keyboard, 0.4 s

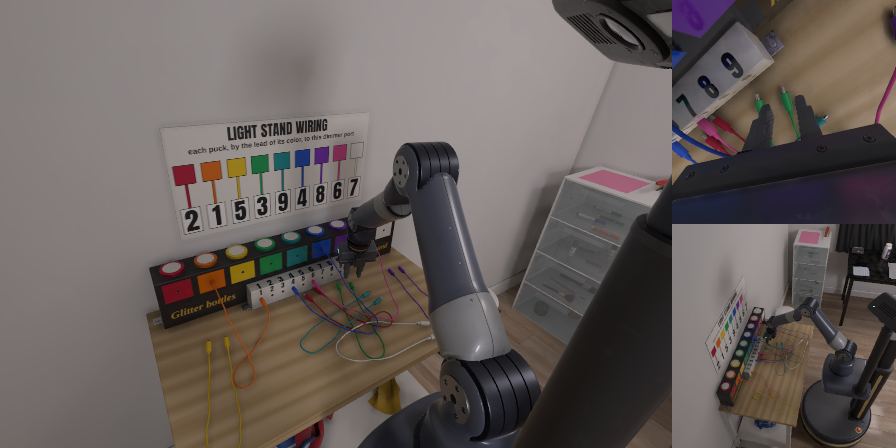R 87 657 865, -5 98 20, 98 1 21, 30. Base. Camera 712, 3 49 87, 100 -5 0

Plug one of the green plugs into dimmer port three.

> d1 f29 s2 q1
